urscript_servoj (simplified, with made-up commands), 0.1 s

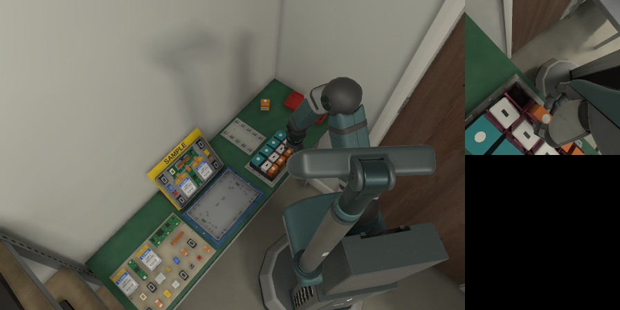R joints -14 32 130 19 151, 443 100 882, 44 41 -80, -58 -55 -60, 15, tips 17 48 120, 23 76 101, 5 78 107. Torso joints 689. Base. Camera -238 381 2134, 49 -4 -87, -16 -99 -5
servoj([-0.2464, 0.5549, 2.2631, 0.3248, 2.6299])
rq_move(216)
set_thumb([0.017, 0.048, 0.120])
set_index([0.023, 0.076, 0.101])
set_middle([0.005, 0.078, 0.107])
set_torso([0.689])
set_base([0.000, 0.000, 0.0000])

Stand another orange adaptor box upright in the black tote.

servoj([-0.2468, 0.5715, 2.2628, 0.3080, 2.6307])
rq_move(254)
set_thumb([0.018, 0.054, 0.116])
set_index([0.023, 0.075, 0.101])
set_middle([0.005, 0.076, 0.107])
set_base([0.000, 0.000, -0.0003])
